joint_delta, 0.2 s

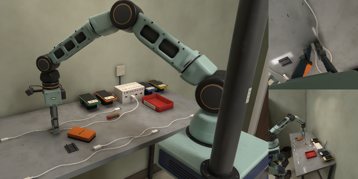R joints -19 53 17 75 -16 54 -36, 562 294 821, 0 0 -100, 97 -26 0, 22. Torso joints 313. Base. Camera -269 574 1316, 71 -61 -36, -64 -77 3

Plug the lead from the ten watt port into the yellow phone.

R500500500501500500500478
